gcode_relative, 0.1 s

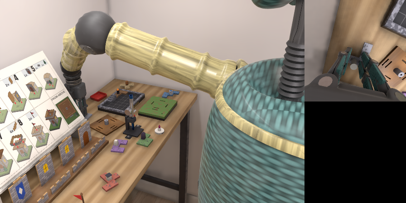R 890 -369 853, -1 0 -100, -99 -11 1, 31. Base. Camera 43 556 1574, 40 -78 -49, -90 -44 -3

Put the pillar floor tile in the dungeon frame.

G91 G1 X0.0 Y0.0 Z-0.5 A0.0 B0.0 C0.0 S25.0
